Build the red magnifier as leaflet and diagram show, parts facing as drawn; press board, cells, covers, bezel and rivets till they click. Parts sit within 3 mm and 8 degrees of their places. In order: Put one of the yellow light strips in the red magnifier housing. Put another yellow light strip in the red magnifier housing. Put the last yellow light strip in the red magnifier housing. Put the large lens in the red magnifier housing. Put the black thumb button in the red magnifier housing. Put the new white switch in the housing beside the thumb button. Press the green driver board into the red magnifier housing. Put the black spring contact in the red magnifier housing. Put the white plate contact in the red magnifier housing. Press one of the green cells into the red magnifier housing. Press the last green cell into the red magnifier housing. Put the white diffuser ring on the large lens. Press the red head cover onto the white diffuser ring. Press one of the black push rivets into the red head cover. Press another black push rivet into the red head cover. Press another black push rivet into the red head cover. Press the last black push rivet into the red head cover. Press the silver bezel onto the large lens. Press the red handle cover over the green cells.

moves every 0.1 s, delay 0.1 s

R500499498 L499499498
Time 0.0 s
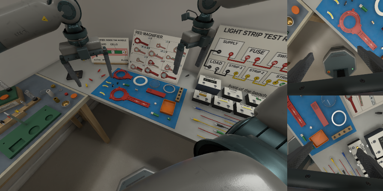C550 R554584366500600500590500543128e621494319 L446586347500600500590500543128e381535294 E475549

R500497498 L500497498
R500493498e498494502 L500493498e501495501
R499486499e498487503 L500487499e501489501
R499479499e497479503 L499479499e501481501
R499473498e498475502 L499473498e501476501
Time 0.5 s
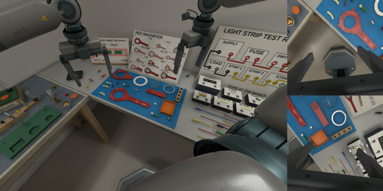C550 R554584366500600500590500543128e621493318 L446586347500600500590500543128e381534294 E475549

R500467498e498472500 L499467498e501471501
R500467498e498472501 L500467498e501471501
R500467499e498471501 L500468498e502471501
R499470499e498472502 L500470499e501473501
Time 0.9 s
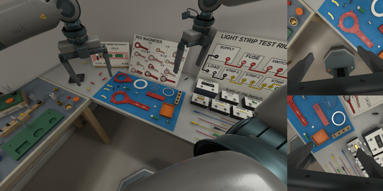C550 R554583366500600500590500543128e621493318 L446585347500600500590500543128e381533294 E475549

R499472499e498473503 L499473499e501474501
R499473498e498473503 L499473499e501474501
R500472498e498473502 L499472498e501474501
R500473498e498473502 L500473498e501475501
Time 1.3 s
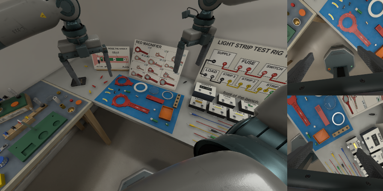C550 R554583366500600500590500543128e621494318 L446585347500600500590500543128e381534294 E475549

R500472498e498473502 L500472498e501475501
R499472498e498473503 L500473498e501475501
R499472498e498473503 L499472498e501474501
R499472498e498473503 L499472498e501474501
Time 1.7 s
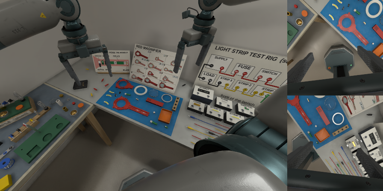C550 R554583366500600500590500543128e621494318 L446584347500600500590500543128e381534294 E475549

R500472498e498473503 L499472499e501474501
R500472498e498472503 L500472498e501473501
R500471498e498471503 L500472498e501473501
R499473498e497471504 L500474498e501474501
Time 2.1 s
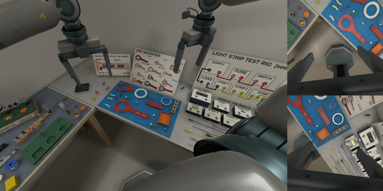C550 R554583366500600500590500543128e622493318 L446585347500600500590500543128e381533294 E475549

R499478498e497474504 L499478498e500478501
R499485499e497482504 L499485498e500485501
hold
hold
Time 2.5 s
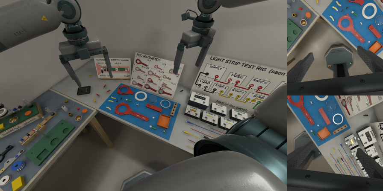C550 R554584366500600500590500543128e621493318 L446586347500600500590500543128e381534294 E475549

hold
hold
hold
hold
B500501497
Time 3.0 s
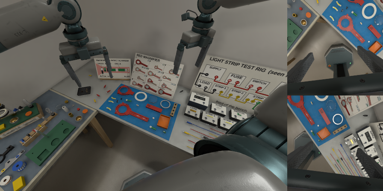C550 R554584366500600500590500543128e621494318 L446586347500600500590500543128e381535294 E475549

B501504491
B502508482
B503512474
B504515466
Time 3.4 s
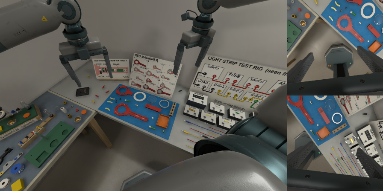C550 R554585366500600500590500543128e621494318 L446586347500600500590500543128e380535294 E475549

R499498497 B504519459
B505522451
B506524445
B508527439
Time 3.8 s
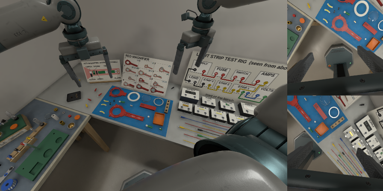C550 R554584365500600500590500543128e621494318 L446586347500600500590500543128e381535294 E475549

B508529433
B509532428
B510533424
B510535420
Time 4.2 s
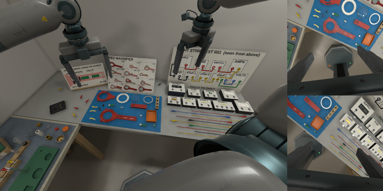C550 R554584366500600500590500543128e622494315 L446586347500600500590500543128e381535297 E475549

B510536418
B510537416
B511537415
B511537414
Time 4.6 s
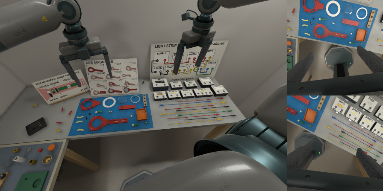C550 R554584366500600500590500543128e622494314 L446586347500600500590500543128e381535298 E475549

B511537415
B511537416
B511536418
B510534421
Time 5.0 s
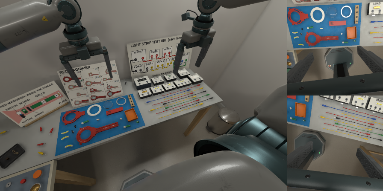C550 R554584366500600500590500543128e621494318 L446586347500600500590500543128e381535294 E475549

B509532425
B508531430
B508529435
B507526440
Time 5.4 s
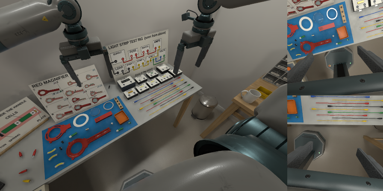C550 R554584366500600500590500543128e623494315 L446586347500600500590500543128e382535297 E475549

B506523447
B505521454
L500499499 B505518461
B504514468
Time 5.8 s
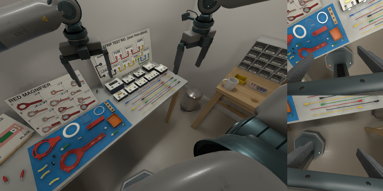C550 R554584366500600500590500543128e622494316 L446586347500600500590500543128e381535296 E475549

B502510476
B501507485
B501503493
hold
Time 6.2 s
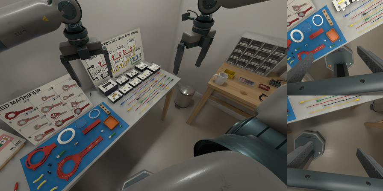C550 R554584366500600500590500543128e622494318 L446586347500600500590500543128e382535295 E475549

hold
hold
hold
hold
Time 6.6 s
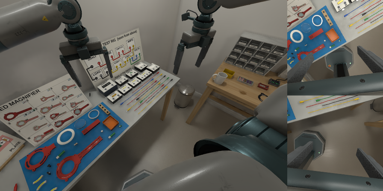C550 R554584366500600500590500543128e621494318 L446586347500600500590500543128e381535294 E475549

hold
hold
hold
E505500
E524500
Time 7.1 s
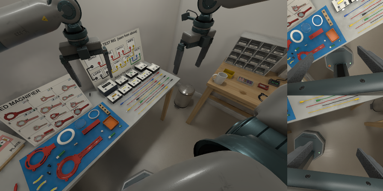C550 R554584366500600500590500543128e621494318 L446586347500600500590500543128e381535294 E475549

E554501
E589501
E619501
E637501
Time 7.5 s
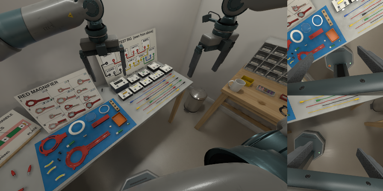C550 R570584358500600500595500531128e631494302 L461586353500600500595500531128e390535309 E482549

E642502
E633502
E610501
E576501
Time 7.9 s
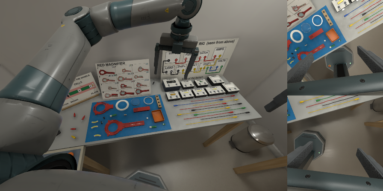C550 R632584292500600500595500469128e648494211 L540586352500600500595500469128e457535359 E518550

hold
hold
hold
hold
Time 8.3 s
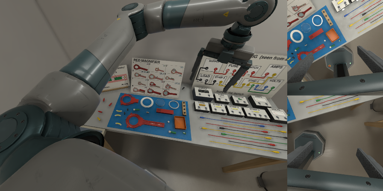C550 R643584256500600500584500445128e638494173 L570586338500600500584500445128e491535366 E533550

hold
hold
hold
L488499500500497500460e492493502
L477500501500493499460e478487506
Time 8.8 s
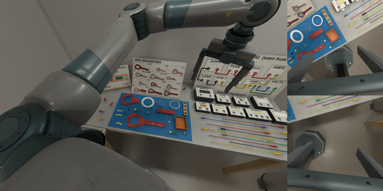C550 R643584255500600500583500445128e637494173 L571586338500600500583500445128e492535366 E533550

L459501502500487499460e462487511
L443502502500482499460e450492514
L429505502500478500460
L421508503500475500471
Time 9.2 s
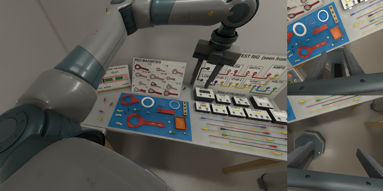C550 R643584255500600500583500445128e637494173 L558587338501600501591500458033e481531369 E533550

L418513503499473500500
L417516503499473500500
L418520503499473501500e420512504
L418523502499473501500e421513498
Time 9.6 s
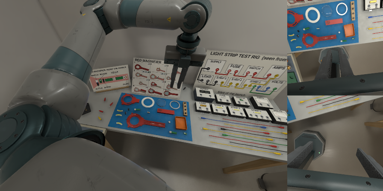C550 R643584255500600500583500445128e638494172 L532591340501600501599499486019e457533373 E533550

L419527502499472501500e420517493
L421531502499472501500e418522489
L423535503499472501500e420524483
L425539503499473501500e420527477
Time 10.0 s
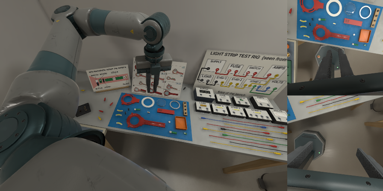C550 R643584255500600500583500445128e638494173 L510599341501600501599499514019e430538372 E533550

L428543502500473501500e421534473
L430546501500473501500e423534467
L434550502500473501500e426530461
L445546503500477501500e441521464
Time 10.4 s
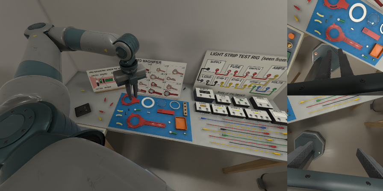C550 R643585255500600500583500445128e638494173 L483615342500600500588500547019e404549364 E533550

L465530502500485501500
hold
hold
hold
